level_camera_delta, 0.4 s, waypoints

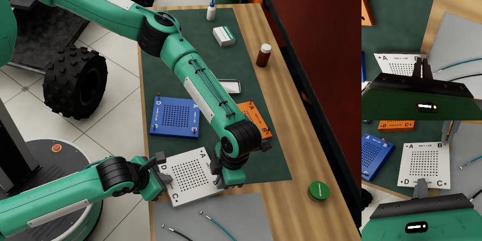R -1 864 450, 57 74 36, 53 0 -85, 0. L 144 853 438, -9 100 -2, 19 0 -98, 5. Camera 1756, 3 80 60, 100 -4 0

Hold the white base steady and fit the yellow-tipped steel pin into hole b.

R500506500500500501500 L501501500500500500515
